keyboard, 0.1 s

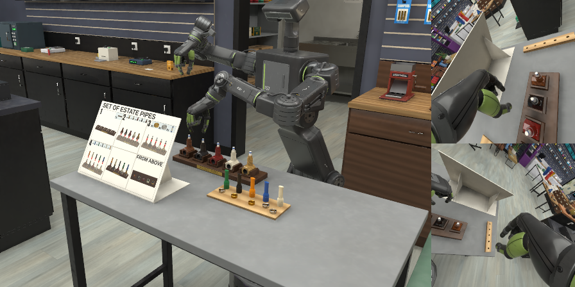R -132 289 1750, 0 100 0, -83 0 -56, 6, tips 15 32 124, 15 62 125, 7 44 74, -10 40 66, -21 39 59. L -68 475 1497, -1 100 0, 100 1 5, 19, tips 14 -23 125, 15 -70 126, 7 -44 74, -10 -40 66, -22 -39 59. Base. Camera 642, 0 34 94, 100 -1 0

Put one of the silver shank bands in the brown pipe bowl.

R> x1 L> d9 f6 s21 e2
